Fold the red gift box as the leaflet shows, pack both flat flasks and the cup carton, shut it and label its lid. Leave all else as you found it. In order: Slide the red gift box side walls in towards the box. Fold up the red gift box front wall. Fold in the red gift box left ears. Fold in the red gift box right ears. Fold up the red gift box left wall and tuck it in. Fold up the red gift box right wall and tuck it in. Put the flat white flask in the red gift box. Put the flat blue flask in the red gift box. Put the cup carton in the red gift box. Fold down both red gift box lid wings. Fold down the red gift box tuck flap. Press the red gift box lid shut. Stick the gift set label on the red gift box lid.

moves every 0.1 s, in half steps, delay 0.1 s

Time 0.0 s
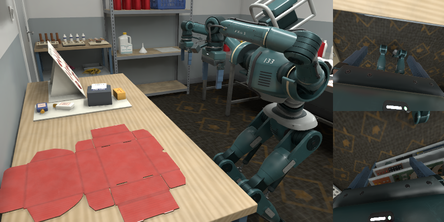C523 R529589658499600500529500404110e595554688 L542575498500600500470500595110e600531453

hold
B501501500
B504505502
B509511503
B513517505
B517521506
B521525508
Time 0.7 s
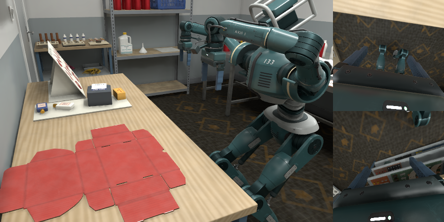C523 R526589652499600500530500405110e592554683 L540575493500600500469500595110e599531447

B524529509
B526532509
B527535510
B528536511
B529536511
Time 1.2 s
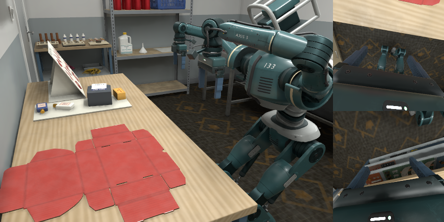C523 R515589629499600500533500406110e580554662 L535575470500600500466500594110e596531427

B529536510
B528535510
B526533510
B524530509
B521526508
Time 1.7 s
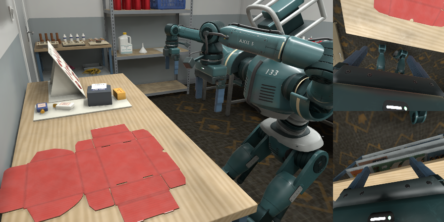C523 R504589601499600500537500407110e568554636 L530575442500600500462500593110e592531402

B518523507
B514518505
B511513504
B507508502
hold
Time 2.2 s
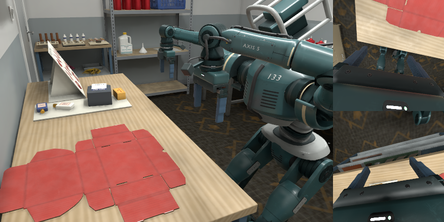C523 R498589584499600500539500408110e561554621 L528576426500600501460500592110e591531387

hold
hold
hold
hold
hold
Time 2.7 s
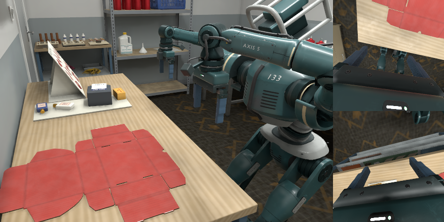C523 R498589583499600500539500408110e560554620 L527575426500600500460500592110e591531386

hold
R500496500 L500496500
R500486500e500486500 L500486500e500486500
R500474500e500470500 L500472500e500472500
R500462500e500462500 L500462500e500462500
R500454500e498462500 L500454500e500458502
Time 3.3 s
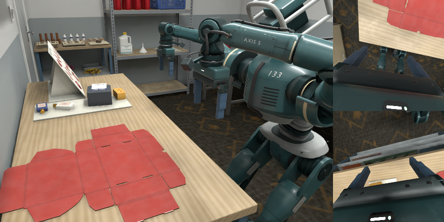C523 R498585583499600500539500408110e560551620 L527571425500600500460500592110e591528386

R500450500e496462499 L500450500e500456502
R500456500e498460500 L500456500e500458500
R500456500e500458500 L500456500e500458500
R500460500e500458500 L500462500e500460500
R500460500e500460500 L500462500e500460500
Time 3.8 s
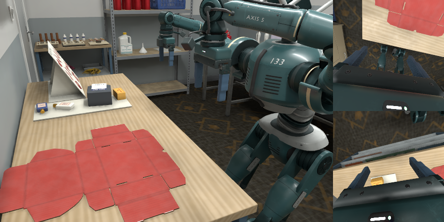C523 R498572583499600500539500408110e560540620 L527558425500600500460500592110e591517387

R500460500e500460500 L500460500e500460500
R500460500e500460500 L500458500e500460500
R500464500e500460500 L500462500e500462500
R500464500e500460500 L500462500e500462500
R500460500e500462500 L500462500e500462500
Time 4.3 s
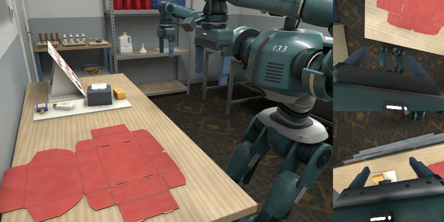C523 R498562583499600500539500408110e560529620 L527547425500600500460500592110e591506387

R500462500e500462500 L500464500e500462500
R500464500e500462500 L500464500e500462500
R500464500e500462500 L500462500e500462498
R500466500e502458500 L500466500e500462498
R500474500e504460501 L500476500e501466496
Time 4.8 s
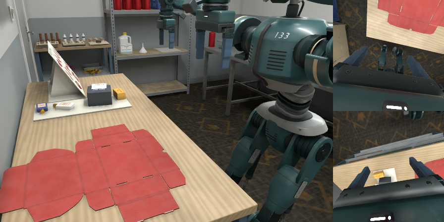C523 R498551583499600500539500408110e560518620 L527537426500600500460500592110e591495387

R500488500e502478500 L500488500
hold
L500500500
hold
hold
E500504
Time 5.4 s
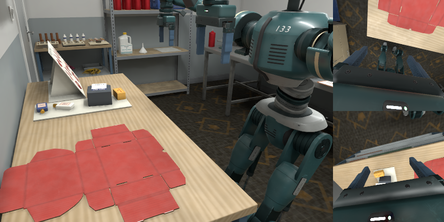C523 R498549583499600500539500408110e560513620 L528535426500600500460500592110e591491386

E498522
E495546
E493564
E493561
E495540
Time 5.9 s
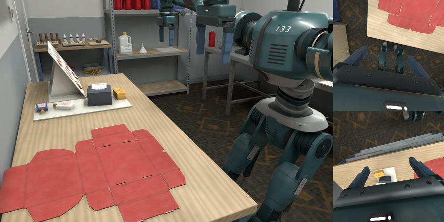C523 R498549583499600500539500408110e560513620 L527535426500600500460500592110e591491386

hold
hold
hold
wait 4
R496502499
R490504500499498504500
